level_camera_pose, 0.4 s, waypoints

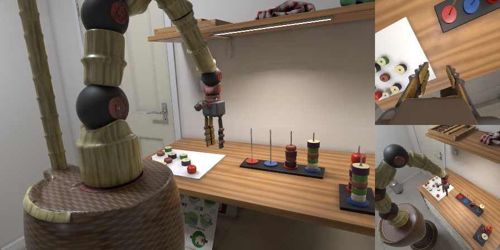R 95 337 1070, 1 100 0, 63 -1 -78, 50. Base. Camera 482, -2 23 97, 100 8 0
R524584518501600500563499422050 B500500500

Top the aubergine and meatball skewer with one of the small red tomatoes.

R496600519500600500563500422050
